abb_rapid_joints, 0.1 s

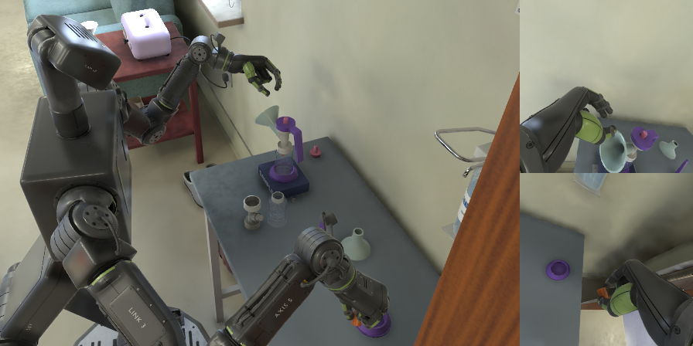R joints 54 55 -30 100 49 -95 39, 529 -373 206, -6 2 -100, 96 -28 -7, 5, tips 15 33 124, 16 60 125, 7 45 63, -10 43 56, -22 42 51. L joints 16 35 25 120 58 -78 50, 494 333 270, 45 -69 -57, -88 -46 -14, 22, tips 15 -28 125, 24 -65 125, 6 -65 125, -10 -40 66, -22 -39 60. Torso joints 407. Base. Camera 242 -894 1095, 13 73 -68, 98 -17 0
T_ROB_R: MoveAbsJ [53.6,54.7,-30.3,100.2,49.1,-95.4,38.7], vmax, fine, tool0;
T_ROB_R: g_MoveTo 4.7;
T_ROB_R: Set_thumb [15.1,32.7,123.9];
T_ROB_R: Set_index [15.6,59.8,125.0];
T_ROB_R: Set_middle [6.8,45.1,62.8];
T_ROB_R: Set_ring [-10.1,43.4,55.6];
T_ROB_R: Set_little [-22.1,42.2,50.9];
T_ROB_L: MoveAbsJ [16.3,35.2,25.1,119.8,58.5,-78.1,49.9], vmax, fine, tool0;
T_ROB_L: g_MoveTo 22.0;
T_ROB_L: Set_thumb [15.0,-28.0,124.8];
T_ROB_L: Set_index [23.8,-64.8,124.9];
T_ROB_L: Set_middle [6.5,-65.1,124.9];
T_ROB_L: Set_ring [-10.1,-40.0,66.4];
T_ROB_L: Set_little [-21.6,-39.5,59.6];
Set_torso [407.3];
Set_base [0.0,0.0,0.0];

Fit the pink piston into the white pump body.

T_ROB_R: MoveAbsJ [52.2,55.0,-27.8,98.7,52.3,-94.3,39.6], vmax, fine, tool0;
T_ROB_R: g_MoveTo 0.0;
T_ROB_R: Set_thumb [17.0,48.3,118.6];
T_ROB_R: Set_index [17.9,43.5,119.0];
T_ROB_R: Set_middle [6.7,44.6,63.0];
T_ROB_R: Set_ring [-10.4,42.8,55.7];
T_ROB_R: Set_little [-21.5,41.7,51.0];
T_ROB_L: MoveAbsJ [16.3,35.2,25.1,119.9,58.5,-78.1,49.9], vmax, fine, tool0;
T_ROB_L: g_MoveTo 22.1;
T_ROB_L: Set_thumb [15.1,-28.8,124.0];
T_ROB_L: Set_index [23.8,-65.0,125.0];
T_ROB_L: Set_middle [6.5,-65.3,125.0];
T_ROB_L: Set_ring [-10.1,-40.1,66.6];
T_ROB_L: Set_little [-21.4,-39.5,59.6];
Set_base [0.0,-0.1,0.0];
